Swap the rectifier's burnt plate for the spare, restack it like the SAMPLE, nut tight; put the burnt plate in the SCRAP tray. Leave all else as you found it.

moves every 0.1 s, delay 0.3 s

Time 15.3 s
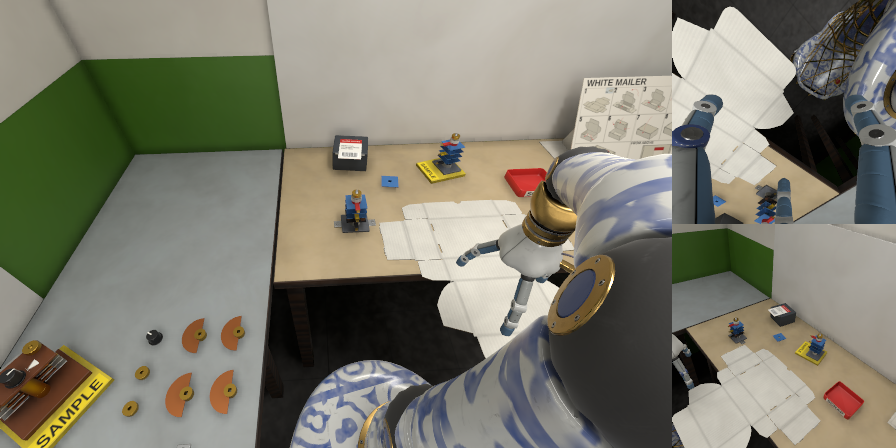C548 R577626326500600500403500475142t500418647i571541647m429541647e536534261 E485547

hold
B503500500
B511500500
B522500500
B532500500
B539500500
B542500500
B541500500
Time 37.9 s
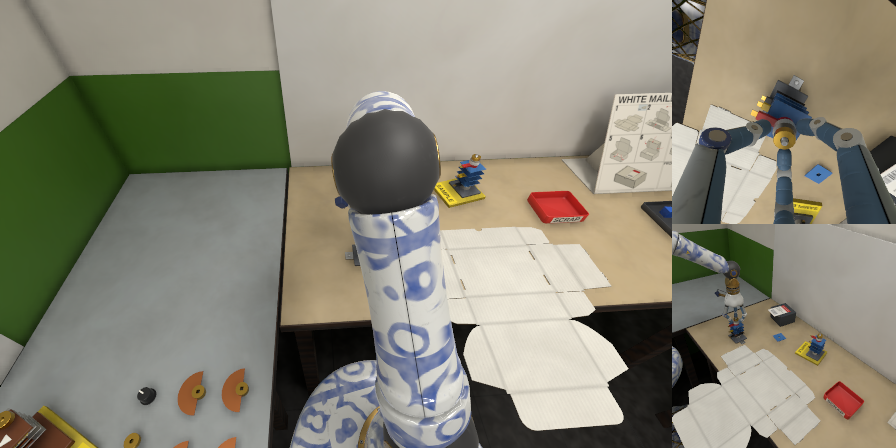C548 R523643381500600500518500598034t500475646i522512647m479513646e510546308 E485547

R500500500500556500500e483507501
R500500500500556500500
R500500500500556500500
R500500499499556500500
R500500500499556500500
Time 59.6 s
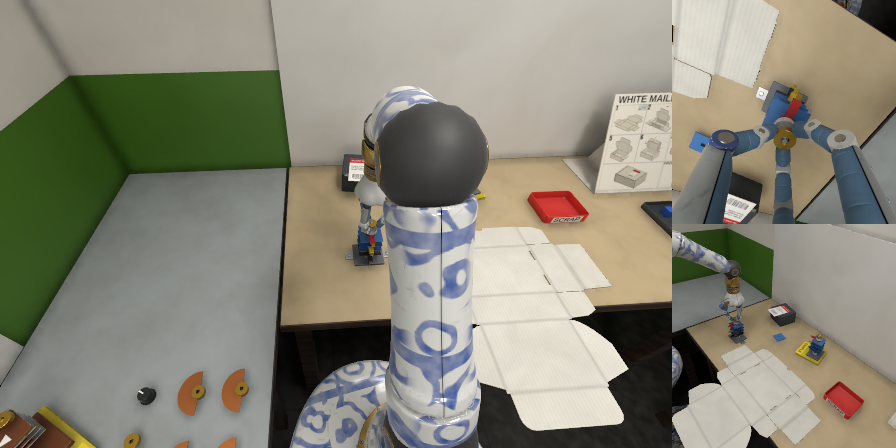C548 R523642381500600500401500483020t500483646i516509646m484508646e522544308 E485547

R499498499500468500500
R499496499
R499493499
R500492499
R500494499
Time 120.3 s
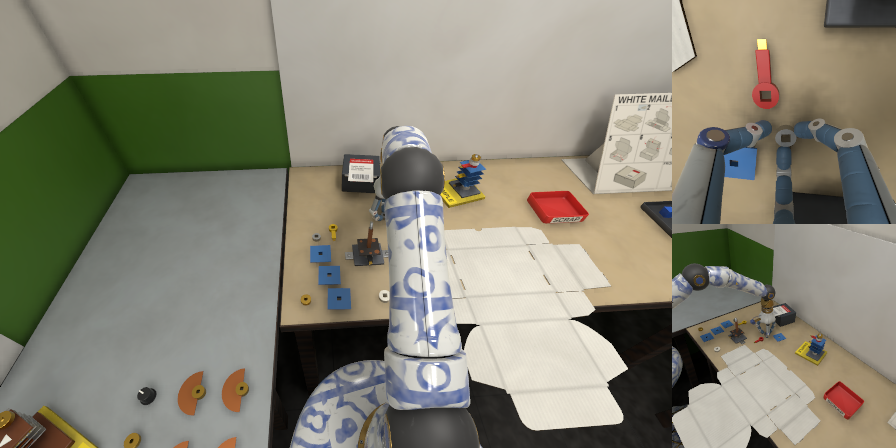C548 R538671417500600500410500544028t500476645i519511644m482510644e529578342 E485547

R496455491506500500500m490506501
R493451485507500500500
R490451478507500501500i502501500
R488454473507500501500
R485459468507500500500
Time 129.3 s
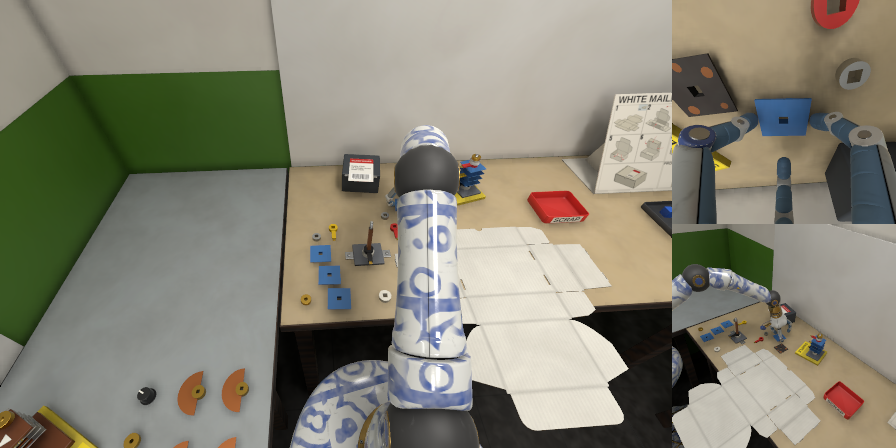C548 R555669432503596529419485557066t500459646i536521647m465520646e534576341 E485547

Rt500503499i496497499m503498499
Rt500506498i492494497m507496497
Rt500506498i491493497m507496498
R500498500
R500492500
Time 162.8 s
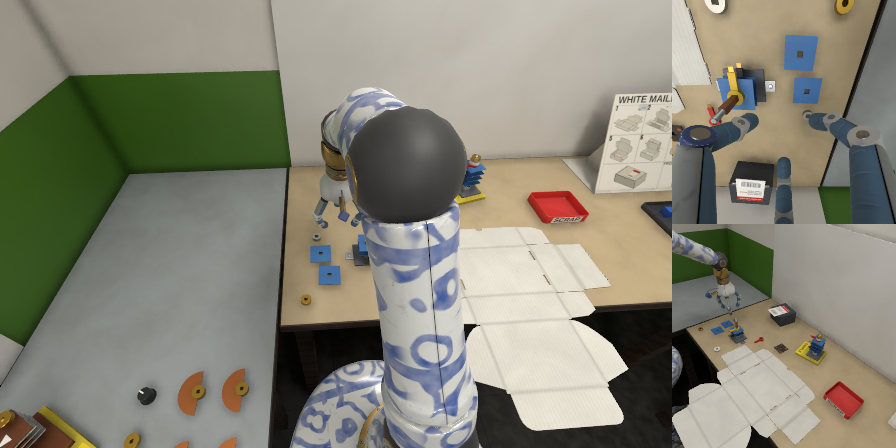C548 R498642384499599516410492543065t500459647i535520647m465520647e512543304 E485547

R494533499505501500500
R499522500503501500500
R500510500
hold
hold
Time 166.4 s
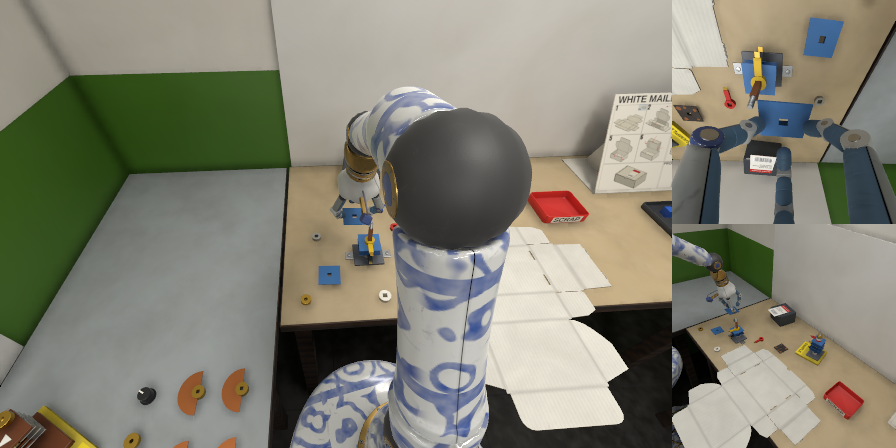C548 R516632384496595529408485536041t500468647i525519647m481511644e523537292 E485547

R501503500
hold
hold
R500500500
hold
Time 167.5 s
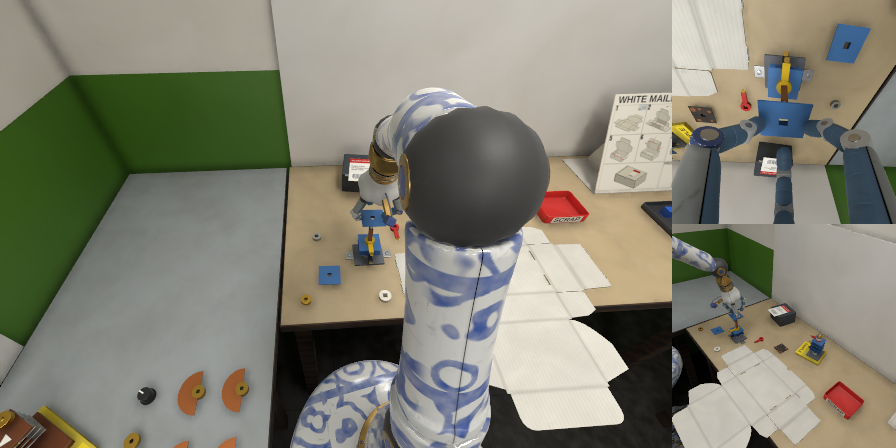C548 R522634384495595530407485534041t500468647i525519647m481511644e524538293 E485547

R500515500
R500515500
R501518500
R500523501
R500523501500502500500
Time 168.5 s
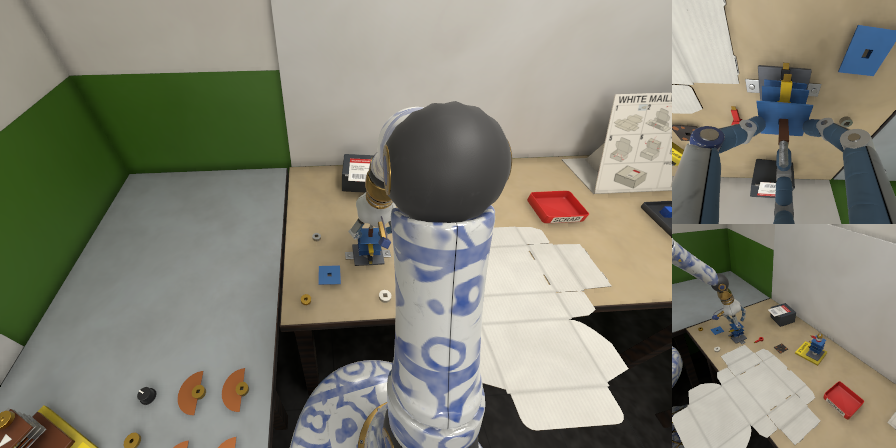C548 R522652384497595530409485537041t500468647i525519647m481511644e521541302 E485547

Rt500491501i510503501
Rt500493500i508502500
Rt500497500i503501500
Rt500501500i499500500
Ri499500500
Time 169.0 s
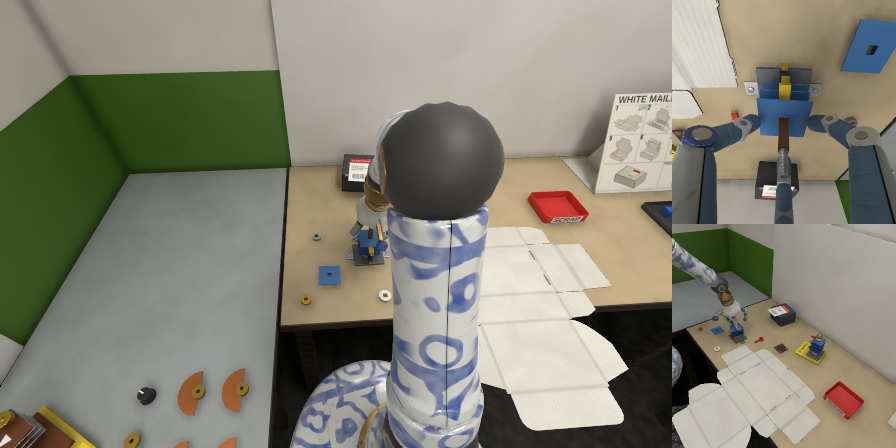C548 R522652385497595531409485539065t500459647i535521647m466520646e521541302 E485547

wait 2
R500494500t500503500i498498500m502499500
R500486500t500508500i493496500m507496500
R500475500t500512500i490494500m510494500
R501466500t500511500i489494500m510494500
R501458500t500503499i496498499m503498499
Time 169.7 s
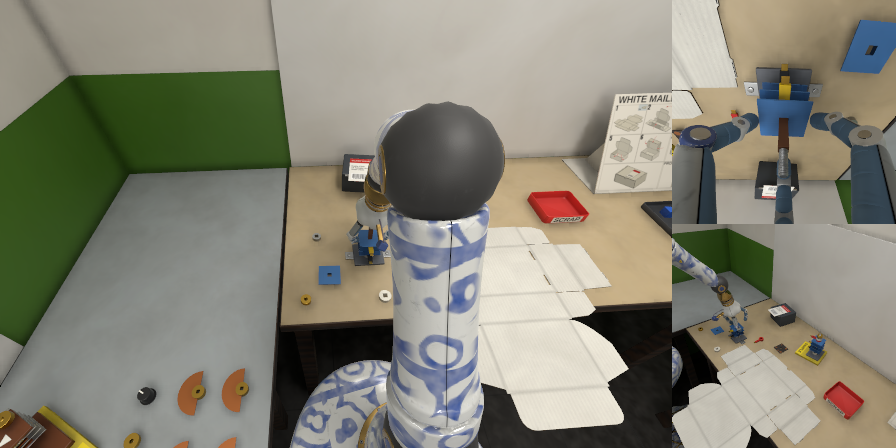C548 R522651384497595531409485539064t500461647i535520647m466520646e521540300 E485547

R497456501499500500500t500506498i492495497m508496497
R481471506496500500500t500499500i499500500m500501500
R464492513493500499500t500503500i497498500m503498500e481508518
R455510517492500499500t500505499i494497499m505497499
R454521517492501499500i493496498m506496498
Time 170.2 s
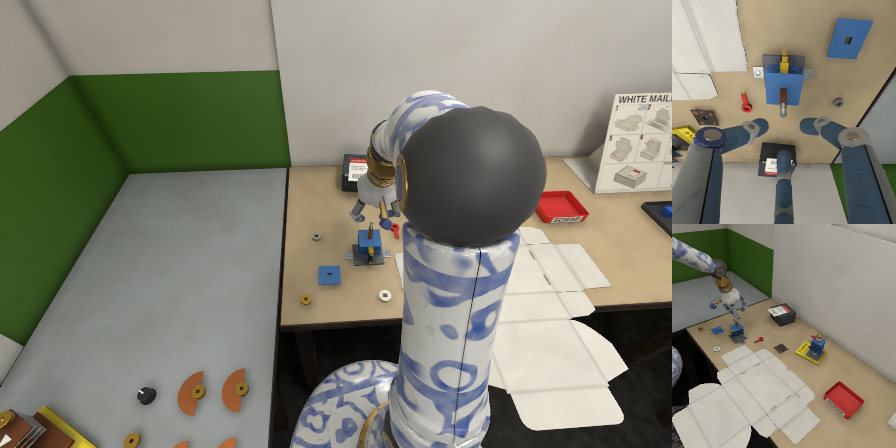C548 R521631385497595530409485539037t500474645i523513645m478513645e522538293 E485547

R458529515492501499500t500499501i501500501m499500501
R461534514492500500500t500496502i505503502m496502502
R466539512492500500500i505503502
R472543510492500500500
R480545508493500500500
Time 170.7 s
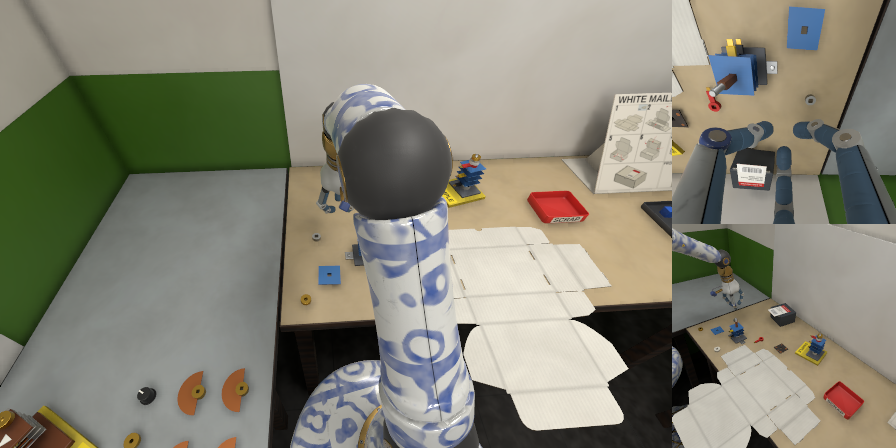C548 R499640393499599515409493542030t500476646i519511645m480511645e509548310 E485547

R487543505494500500500
R494533502496501500500
R498522501498500500500
R500511500499500501500
hold
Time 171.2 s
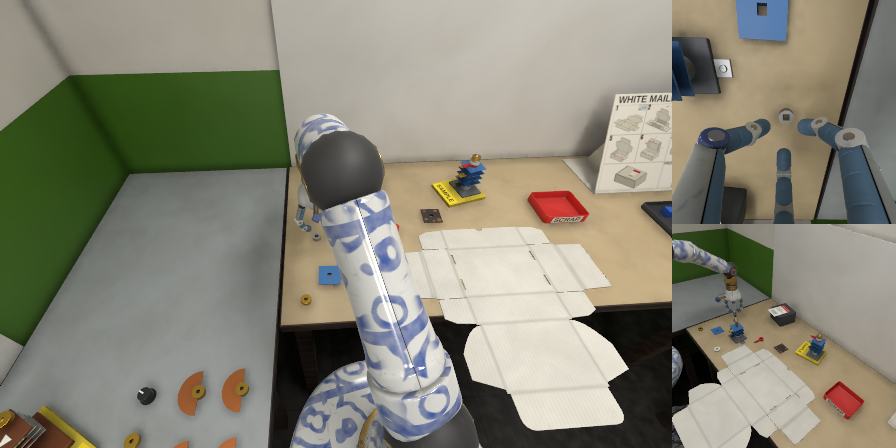C548 R487662396500600501410500543036t500474647i523513647m478513646e501563325 E485547

hold
hold
R501504500
R501509500
R501512500
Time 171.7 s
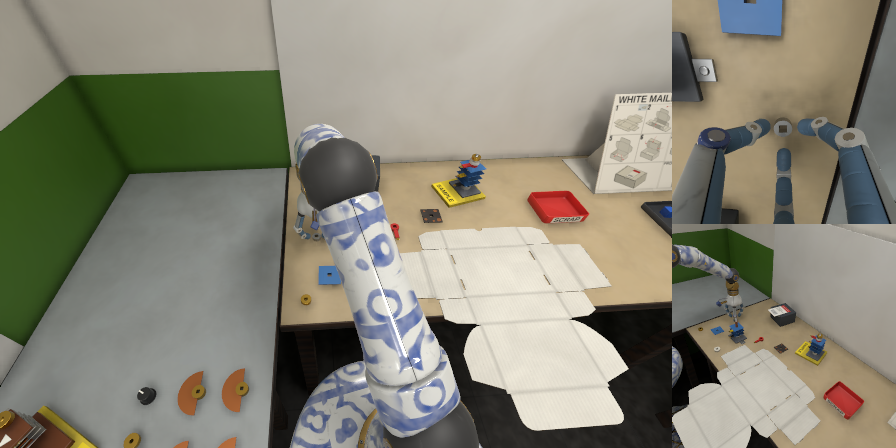C548 R487667397500600500410500543036t500474647i523513647m478513646e501564327 E485547

R500511500
R500507500
hold
Rt500503500i498499500m502499500
Rt500505500i496497500m504498500
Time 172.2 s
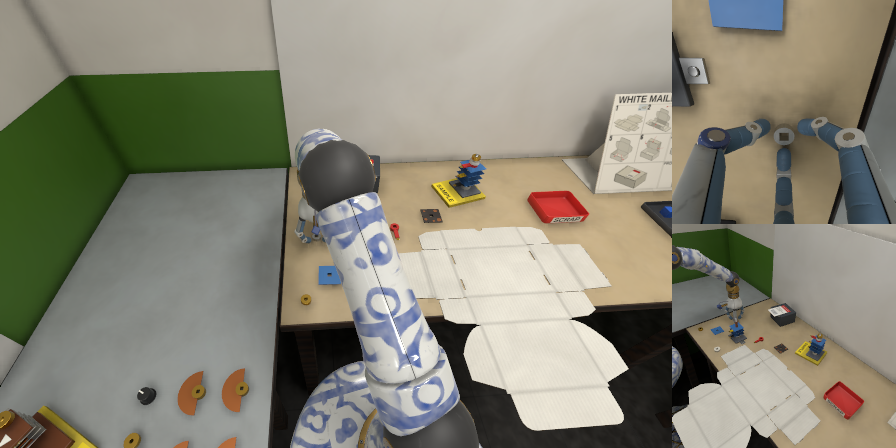C548 R487671397500600500410500543036t500474647i523513647m478513646e501566328 E485547

hold
Rt500505500i496497500m504498500
Rt500505500i495498500m504498500
Rt500505500i495498500m504498500
Rt500506500i495497500m504498500
Rt500506500i499500500m499500500
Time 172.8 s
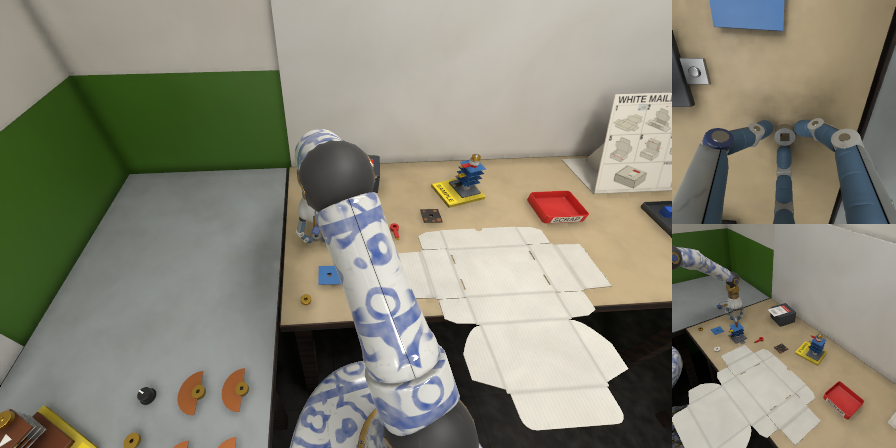C548 R487671397500600500410500543027t500478647i519510647m482511646e501566328 E485547

Rt500502499i497499499m502499499
Rt500505497i493496496m507496497
R499501501t500505497i492494496m509495496
R499495501
R500486500i493496497m507496497
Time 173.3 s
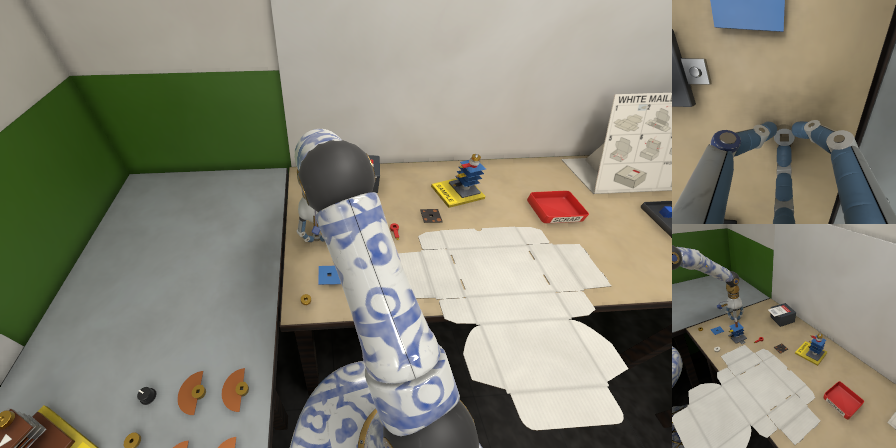C548 R487671397500600500410500543021t500482647i516510647m483510647e501566328 E485547

R503472498
R507461496500501500500e504482485
R515455494500502500500
R523454491500502500500
R532457487
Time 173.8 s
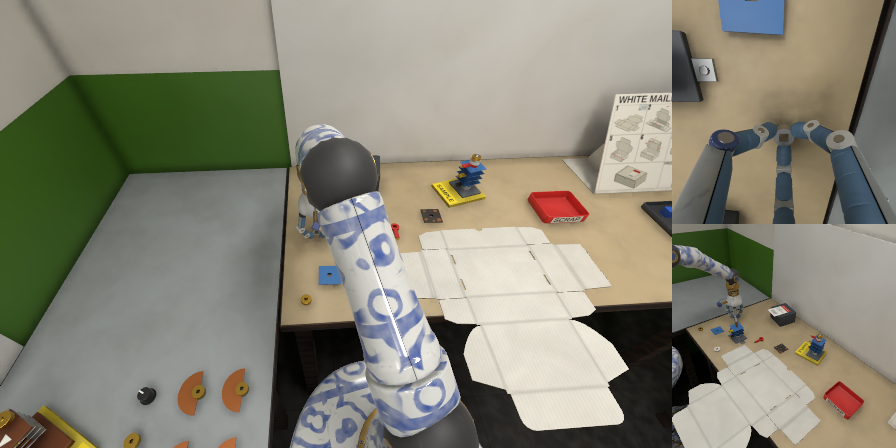C548 R488663396500600500410500543020t500482647i515509647m484509646e502561324 E485547

R536462485499502499500
R540468483499502499500
R544474482500502500500
R545481481
R542488483499501499500
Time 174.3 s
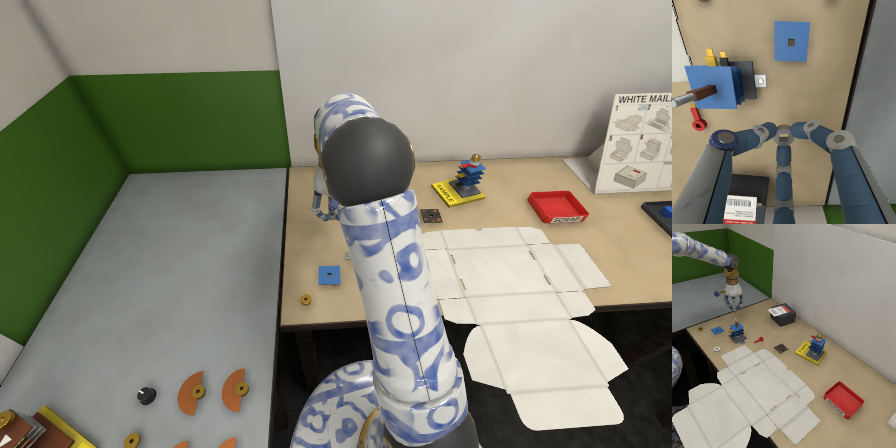C548 R502641390500600500411500546020t500482647i515509647m484509646e512548313 E485547

R530499488499501499500
R517506493
R507506497
hold
hold
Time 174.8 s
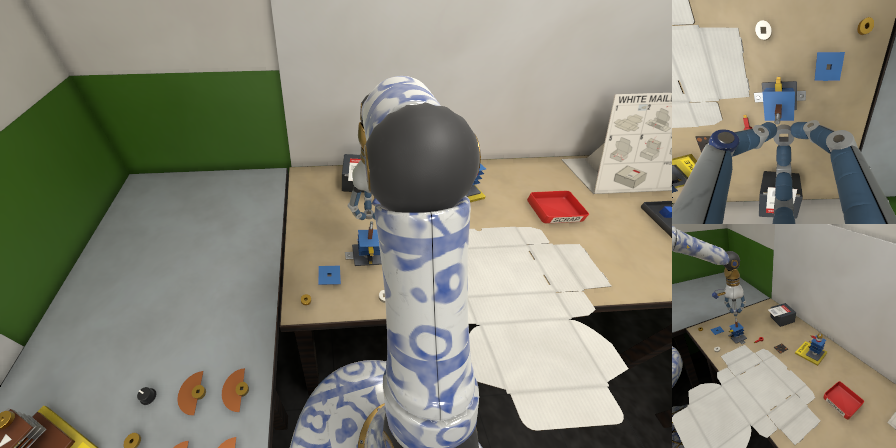C548 R522635382500600501412499548020t500482647i515509647m484509646e519543305 E485547

hold
hold
hold
R499500501
hold
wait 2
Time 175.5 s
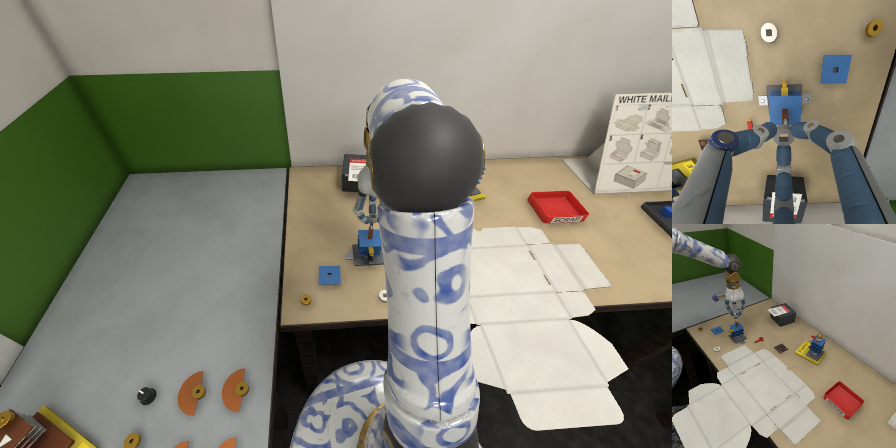C548 R523636382500600500412500548020t500482647i515509647m484509646e519543306 E485547

R499501499500498500500
R499503499500497500500
R499506499500497500500i492497497m508497497
R500510500
R500513500
R500514500
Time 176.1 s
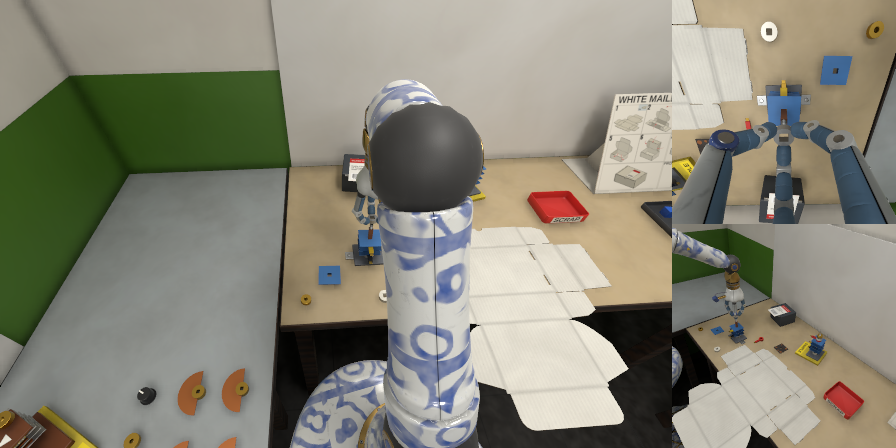C548 R523638381500600500411500545020t500482647i515509647m484509646e519543306 E485547

R500514499
R500514500
R500517500
R500520500
R500518500
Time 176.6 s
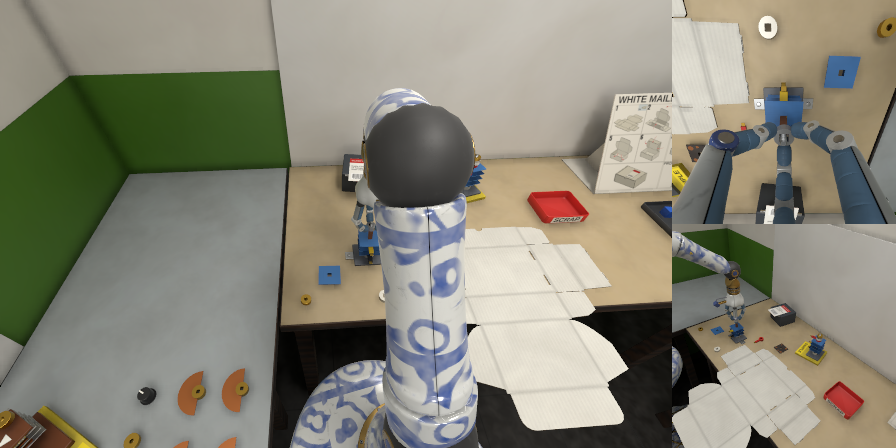C548 R523645381500600500411500545020t500482646i515509647m485509647e519545309 E485547

R500512500t500504498i494497497m506497497
R500506500t500501499i498499499m502499499
R500502500t500499500i501500500m499500500
Rt500499500i501501500m499501500
Rt500498500i502501500m498501500
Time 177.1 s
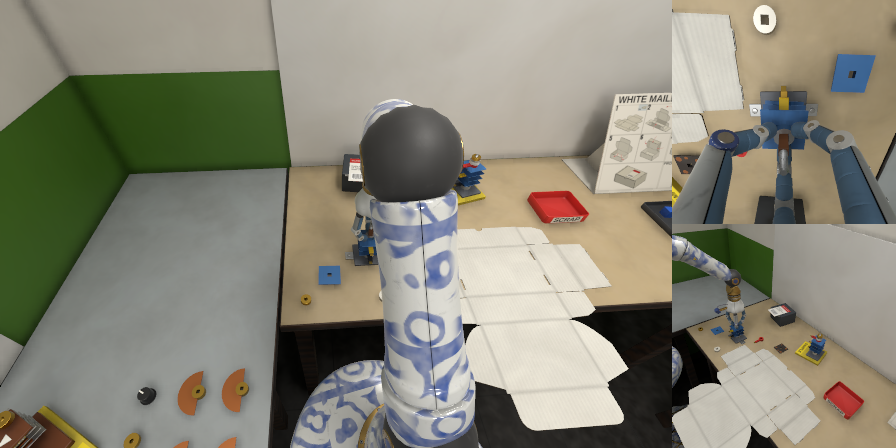C548 R523653381500600500411500545020t500482646i516509647m485509647e518547312 E485547

Rt500498500i502502500m498502500
Rt500495500i506504500m495503500
Rt500494500i508505500m494503500
hold
Ri502501500
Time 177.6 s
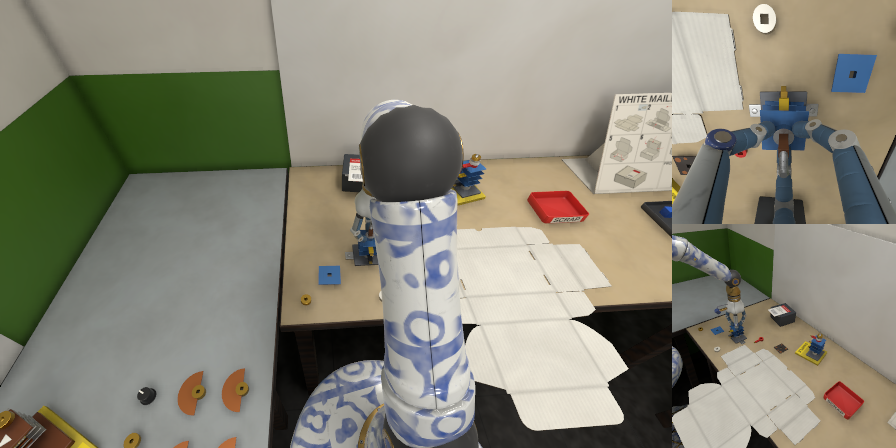C548 R523653381500600500411500545027t500478647i518511647m482511646e518547312 E485547

hold
hold
R500494500t500494500i504502500m495503500
R500486500t500489500i509505500m490506500
R500475500t500487500i511506500m488507500
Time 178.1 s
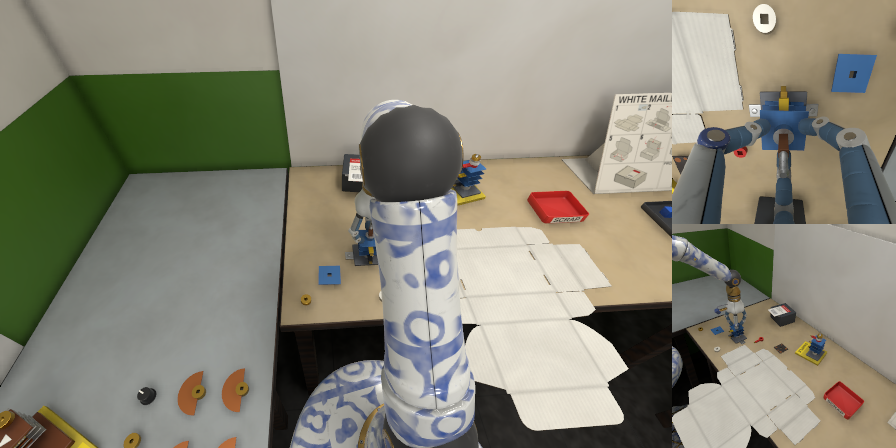C548 R523653381500600500411500545037t500474647i523514647m477513646e518547312 E485547

R500466500m492505500
R499458500i505503500
R495458497501500500500
R480477489505501500500
R464501480508501501500
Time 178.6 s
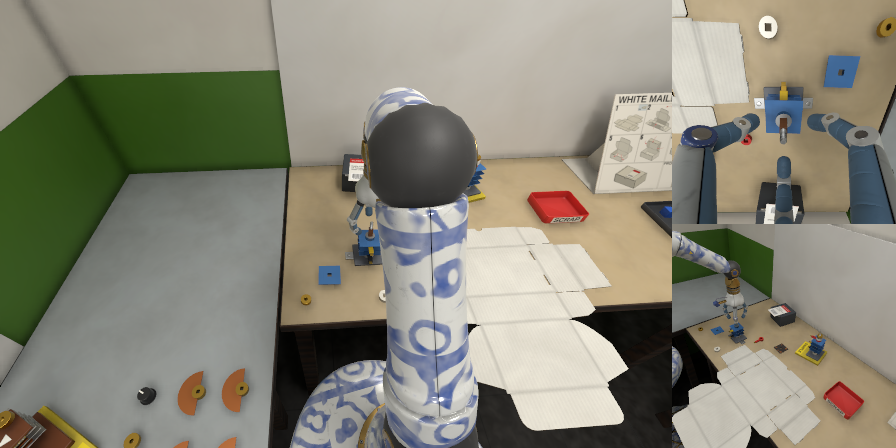C548 R522638381500600500411500545064t500460647i534520647m465520647e519543306 E485547

R458519477509501501500
R462529479509501500500
R467538482509501500500
R472543484509501501500e485501498
R480544488509501501500
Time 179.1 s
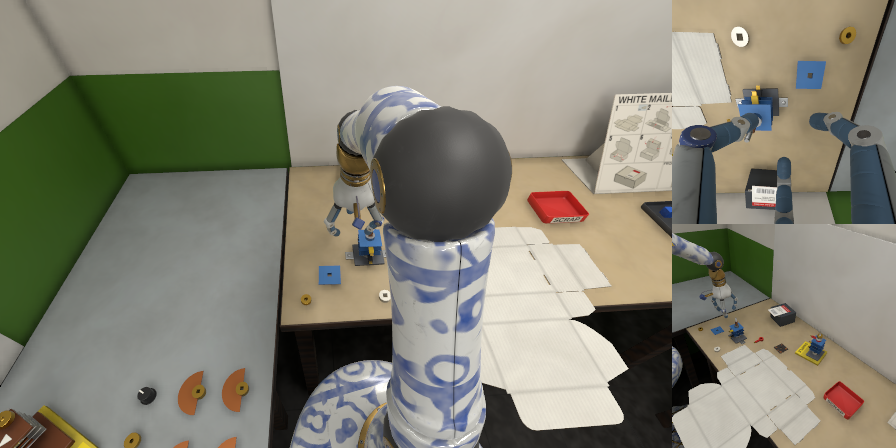C548 R506639373500599514411493546066t500459647i535521647m465520647e518538294 E485547

R487543492508501501500
R494534496506500500500
R498523498503500500500
R500511499
hold
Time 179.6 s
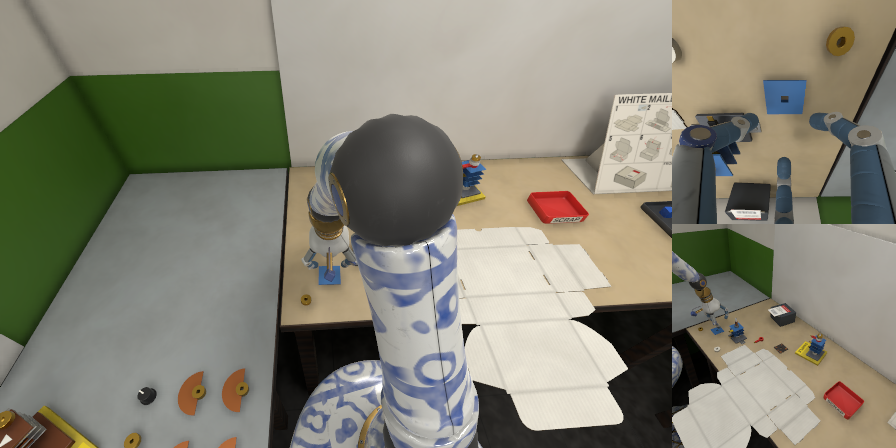C548 R496661368500596528412486546066t500459647i535521647m465521647e510541297 E485547

hold
hold
R501504500
R501509500
R500512500
R500511500501500500500
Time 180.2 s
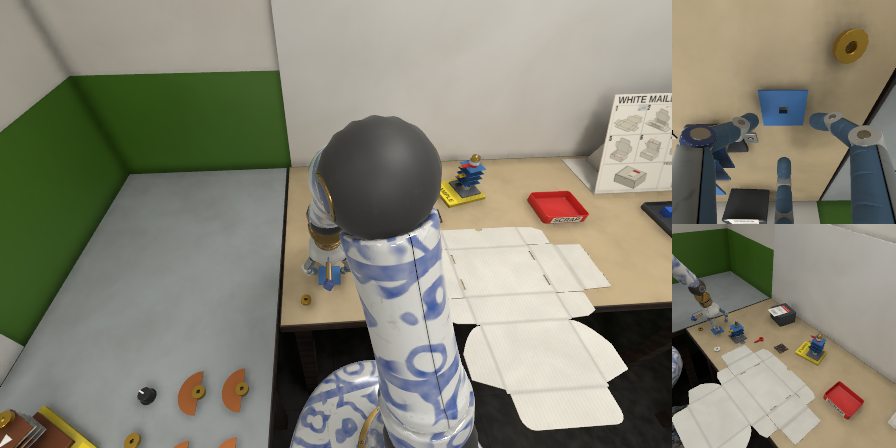C548 R496664368499596529412486546066t500459647i535521647m465521647e509542299 E485547

hold
hold
R500500500
Rt500506500i495497500m505497500
Rt500511500i490494500m510494500
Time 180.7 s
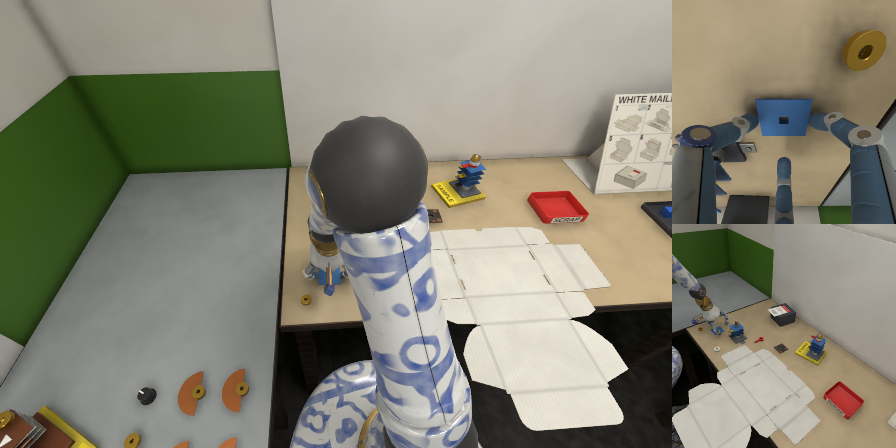C548 R496669368499596530412485546066t500459647i535521647m465521647e507544301 E485547

Rt500511500i490494500m510494500
Rt500504499i495496499m504497499
Rt500508498i490493497m508495497
Ri490493496m508496497
R500498500t500508498
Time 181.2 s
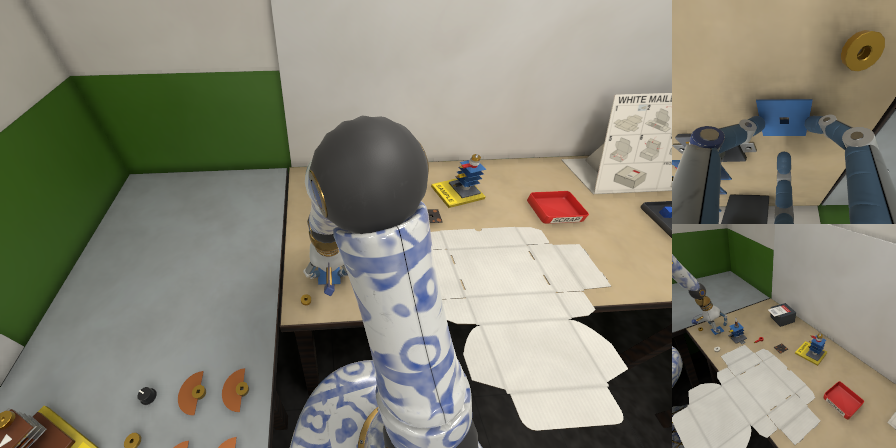C548 R496669368499596530412485545048t500468647i528518647m474515646e507544301 E485547

R500491500m503499499
R501481501
R502470502500499500500
R506461503500497500500
R510455506500497500500
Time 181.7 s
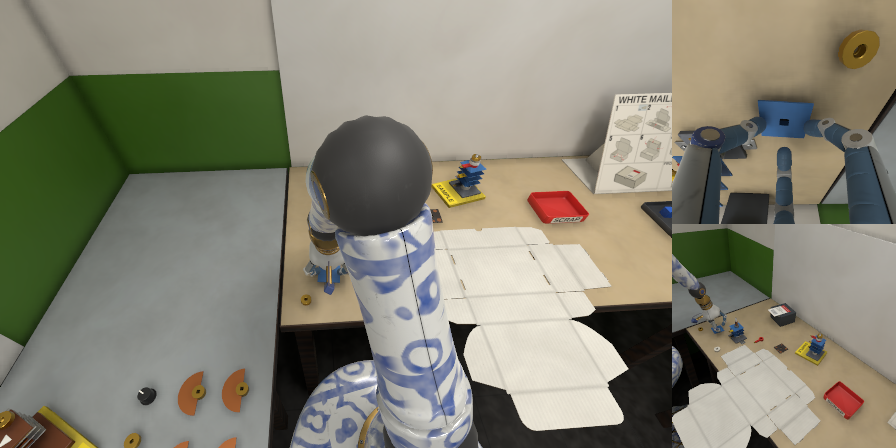C548 R496665368499596530412485545041t500469647i525520646m481511644e509542299 E485547

R516454510500497500500
R521456514499497500500
R527462518499497500500
R533468521500497500500
R535477523500497500500
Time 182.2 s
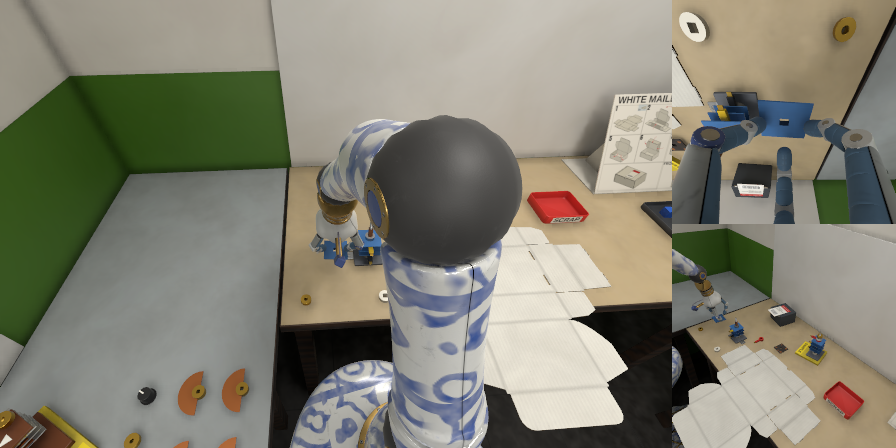C548 R503642372497596529410485541041t500469647i525520646m481511644e519536288 E485547

R536486523500497500500
R529497520
R518506512501499500500
R508508505501499499500
hold
